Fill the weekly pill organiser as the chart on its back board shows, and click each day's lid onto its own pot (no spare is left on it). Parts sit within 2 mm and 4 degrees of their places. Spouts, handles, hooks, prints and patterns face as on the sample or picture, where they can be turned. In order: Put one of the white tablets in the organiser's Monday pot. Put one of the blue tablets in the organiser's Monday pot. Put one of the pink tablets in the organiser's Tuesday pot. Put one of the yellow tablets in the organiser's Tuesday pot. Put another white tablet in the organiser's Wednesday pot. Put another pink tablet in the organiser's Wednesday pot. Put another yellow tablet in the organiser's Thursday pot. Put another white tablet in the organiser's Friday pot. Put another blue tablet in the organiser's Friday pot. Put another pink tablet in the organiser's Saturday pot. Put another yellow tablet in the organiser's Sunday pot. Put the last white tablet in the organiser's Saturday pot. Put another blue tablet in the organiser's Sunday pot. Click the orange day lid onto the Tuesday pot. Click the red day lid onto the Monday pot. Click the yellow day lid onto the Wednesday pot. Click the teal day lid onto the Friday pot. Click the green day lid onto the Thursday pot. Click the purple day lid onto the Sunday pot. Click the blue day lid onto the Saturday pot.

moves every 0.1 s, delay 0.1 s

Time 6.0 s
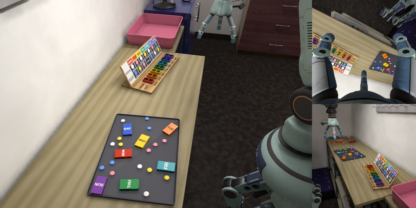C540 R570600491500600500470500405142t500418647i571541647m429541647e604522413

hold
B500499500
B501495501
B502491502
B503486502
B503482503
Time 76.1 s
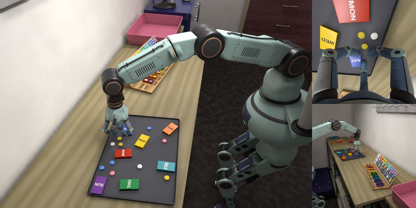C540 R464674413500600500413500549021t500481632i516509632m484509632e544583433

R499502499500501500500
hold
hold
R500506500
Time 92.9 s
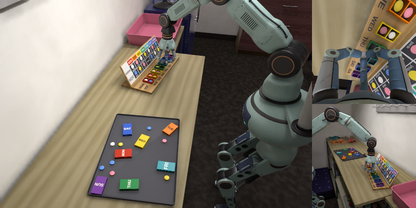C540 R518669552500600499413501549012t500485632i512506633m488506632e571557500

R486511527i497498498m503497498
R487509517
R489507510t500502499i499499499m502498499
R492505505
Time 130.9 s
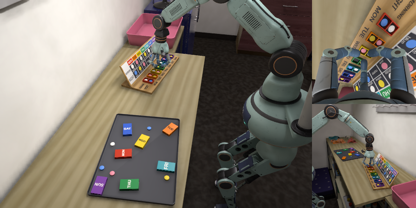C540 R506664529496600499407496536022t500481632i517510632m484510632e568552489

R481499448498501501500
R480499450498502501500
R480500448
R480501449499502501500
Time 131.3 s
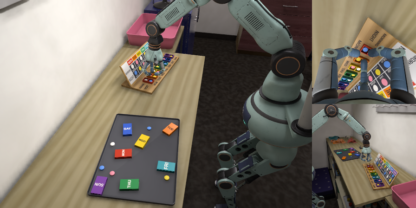C540 R497664506494600498408495539022t500481632i517510632m484510632e565550479

R480501449
R481501450498501501500
R481501448498502501500
R481501449499502501500
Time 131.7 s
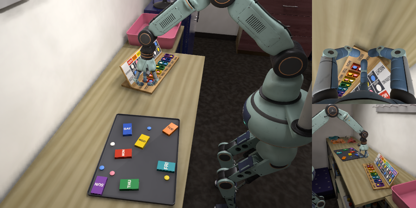C540 R488664483493600497409495541022t500481632i517510632m484510632e561550469

R480502448499501501500
R480503449499501501500
R480503449499502501500
R480503449498502502500
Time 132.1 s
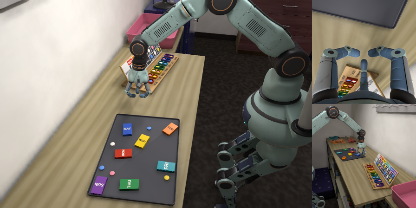C540 R479665461492600496410494543022t500481632i517510632m484510632e557554459

R480504448
R481505449499502501500
R481505449499502501500
R481506450499501501500
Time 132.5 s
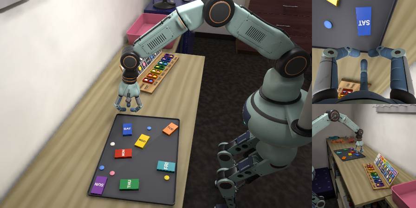C540 R470667438490599495411494546022t500481632i517510632m484510632e552561448

R481507450498501501500
R482508453498502501500
R484509459
R487510467499501501500
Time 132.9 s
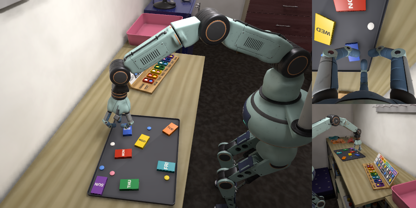C540 R462669417489599494413494548022t500481632i517510632m484510632e547573437

R490509474
R494509484
R497509491500500501500
R498505496
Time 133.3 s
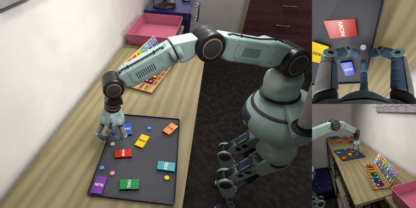C540 R458674405489599493413494549022t500481632i517510632m484510632e544584431

hold
hold
hold
R500506501
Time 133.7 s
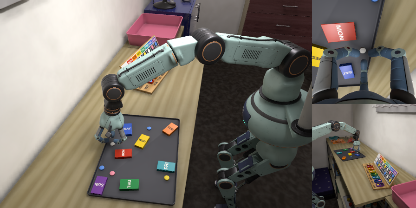C540 R457675404488599493413493549022t500481632i517510632m484510632e544585430

R500512501
R499514501
R499512501
R500509500
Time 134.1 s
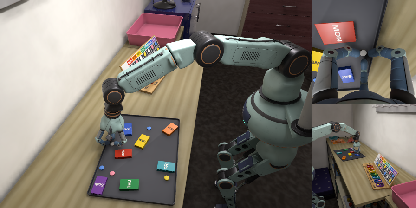C540 R457680404488599493413493549022t500481632i517510632m484510632e544588430

R500505500
R500502500
hold
Rt500504500i496498500m504498500
hold
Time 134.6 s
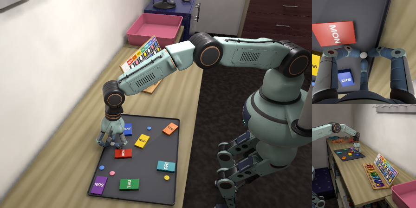C540 R457682404488599493413493549022t500481632i517510632m484510632e543589430

Rt500504500i496498500m504498500
Rt500504500i496497500m504497500
Ri496497500m504497500
Rt500500499i499499499m501499499
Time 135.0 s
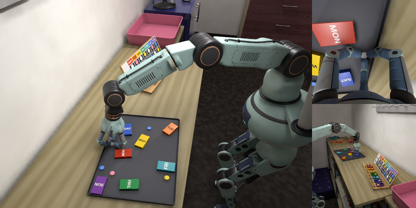C540 R457682404488599493413493549013t500486632i513508633m487507633e543589430

Rt500502498i496498497m504498497
Ri496498496
Rt500503499i495497497
R500497500
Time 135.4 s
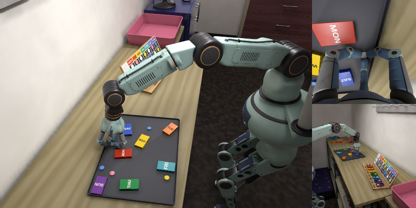C540 R457681404488599493413493549012t500486632i512507633m489507632e543589430

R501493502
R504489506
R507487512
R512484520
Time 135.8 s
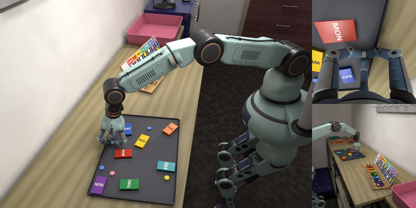C540 R458679405488599493413493549011t500486633i512507633m488507632e544586431

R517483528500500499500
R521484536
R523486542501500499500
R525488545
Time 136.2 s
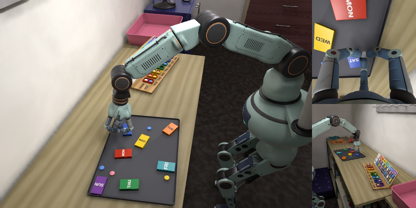C540 R465672417488599493413493549011t500486633i512507633m488507632e548570438

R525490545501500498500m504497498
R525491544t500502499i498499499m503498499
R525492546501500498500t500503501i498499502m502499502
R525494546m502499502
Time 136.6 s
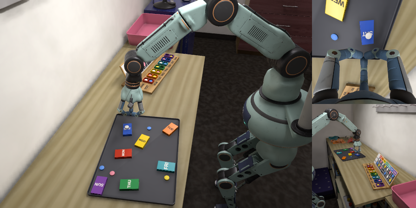C540 R476667437490599494413494549003t500489631i508504630m492504630e555556448

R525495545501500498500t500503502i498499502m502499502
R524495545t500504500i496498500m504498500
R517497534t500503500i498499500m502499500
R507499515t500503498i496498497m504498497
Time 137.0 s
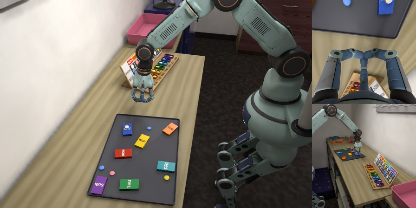C540 R487665457491599495413495549000t500492633i507504633m493504634e561548457

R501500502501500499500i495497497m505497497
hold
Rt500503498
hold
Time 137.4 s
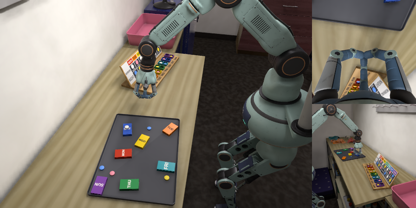C540 R489664461492600495413495549000t500492633i506504634m493503634e562547459

R500497499t500502498i497498497m504499497
R499492498t500496499i502502498m498502498
R496487493t500489500i509505499m491506499
R492486484501500499500t500487501i512507499m488507499
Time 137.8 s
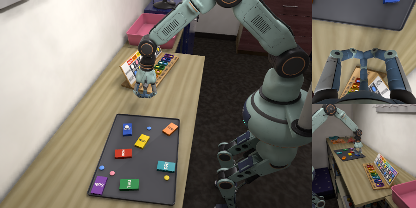C540 R489663460492600495413495549000t500491633i507504633m493504633e562547459

R487489475501500498500t500491500
R482496467501500498500
R479503461501500498500
R478509458501500497500
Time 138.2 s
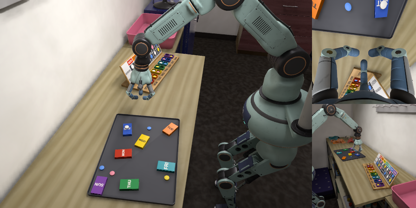C540 R484658450494600497413497549025t500479633i518510632m482510632e560549454

R478514459501500497500
R480517464502500498500
R484518471
R488518477500500499500
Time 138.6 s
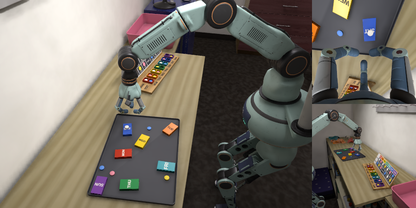C540 R474664433499600499413499549027t500479633i519511632m481511632e552561444

R493516485
R496513492500500500500
R498508498
R499504500
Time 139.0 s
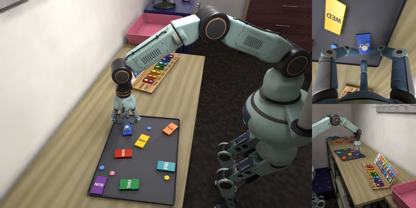C540 R471671426500600500413500549027t500479633i519511632m481511632e548570440

R500501500
hold
hold
R500507500
